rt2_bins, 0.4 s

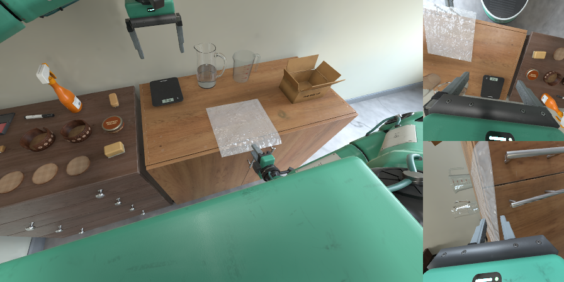R 406 -306 802, 95 -3 -31, -31 0 -95, 32. L 634 -17 1171, 0 0 -100, 0 100 0, 110. Camera 122 -22 1425, 52 -15 -84, -28 -96 0

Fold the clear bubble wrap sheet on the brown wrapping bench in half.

0 141 127 133 128 128 128 227 128 128 128 128 128 128 0
